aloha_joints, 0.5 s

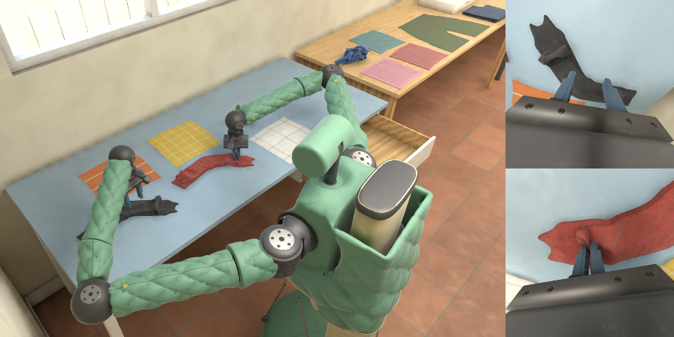R joints 108 51 -108 124 -84 80 -58, 630 -190 817, 1 0 -100, 78 63 1, 6. L joints 97 63 -82 115 98 -101 57, 679 340 931, 0 0 -100, -7 100 0, 50. Torso joints 460. Base. Camera -353 895 2031, 48 -58 -66, -78 -63 -1
[1.685, 1.100, -1.439, 2.005, 1.715, -1.754, 0.992, 0.45, 1.879, 0.899, -1.890, 2.168, -1.467, 1.396, -1.020, 0.05, 0.460, 0.000, 0.000, 0.000]

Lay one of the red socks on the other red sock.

[1.685, 1.100, -1.438, 2.006, 1.716, -1.755, 0.992, 0.45, 1.883, 0.897, -1.884, 2.163, -1.449, 1.407, -1.026, 0.17, 0.460, 0.000, 0.000, 0.000]
